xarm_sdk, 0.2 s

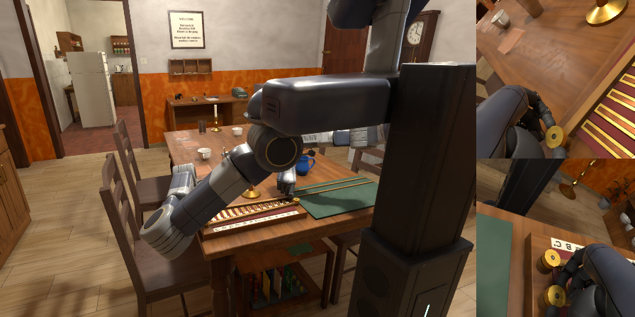R 467 -68 807, 0 1 -100, -88 47 1, 13, tips 17 27 107, 17 66 108, 6 43 74, -10 40 66, -21 39 60. L 493 311 807, 0 0 -100, -93 38 0, 13, tips 17 -27 107, 18 -66 108, 6 -43 74, -10 -40 66, -21 -39 60. Base. Camera -413 464 1375, 88 -30 -36, -33 -94 -1
right.set_servo_cartesian([467.4, -68.2, 807.1, 179.6, 0.2, -118.3])
right.set_gripper_position(114)
right.move_thumb(16.8, 26.7, 106.6)
right.move_index(17.4, 65.7, 107.7)
right.move_middle(6.5, 43.4, 73.8)
right.move_ring(-9.7, 40.1, 66.1)
right.move_little(-21.2, 38.7, 59.7)
left.set_servo_cartesian([492.9, 311.2, 806.8, 180.0, -0.2, -112.1])
left.set_gripper_position(111)
left.move_thumb(17.3, -26.9, 107.1)
left.move_index(17.7, -65.7, 108.0)
left.move_middle(6.4, -43.3, 74.0)
left.move_ring(-9.6, -40.2, 65.9)
left.move_little(-21.3, -38.7, 59.6)
base.move(0.0, 0.0, 0.0)

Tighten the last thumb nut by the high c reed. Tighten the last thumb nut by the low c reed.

right.set_servo_cartesian([467.3, -67.9, 806.9, 179.7, 0.1, -118.6])
right.set_gripper_position(121)
right.move_thumb(16.9, 23.7, 106.4)
right.move_index(17.9, 60.6, 107.7)
right.move_middle(6.5, 43.3, 73.7)
right.move_ring(-9.8, 39.8, 65.8)
right.move_little(-20.9, 38.6, 59.3)
left.set_servo_cartesian([492.7, 311.6, 806.3, 179.8, -0.2, -112.3])
left.set_gripper_position(116)
left.move_thumb(16.8, -24.4, 106.1)
left.move_index(17.7, -62.6, 107.5)
left.move_middle(6.5, -43.2, 74.0)
left.move_ring(-9.6, -39.8, 65.7)
left.move_little(-20.6, -38.7, 59.1)
base.move(0.0, 0.1, 0.0)
